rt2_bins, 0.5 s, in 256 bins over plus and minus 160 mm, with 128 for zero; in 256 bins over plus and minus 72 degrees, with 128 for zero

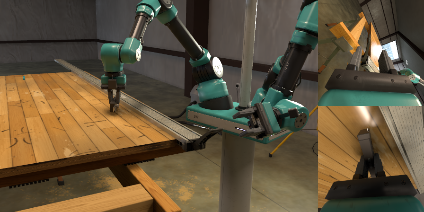R 640 -181 946, -1 0 -100, -74 67 1, 18. L 600 407 975, 96 -27 0, -16 -57 81, 45. Camera 1352 894 1247, -64 -72 -25, -75 66 0

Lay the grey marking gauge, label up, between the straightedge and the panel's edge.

0 128 128 140 128 128 128 255 128 128 128 128 128 128 134
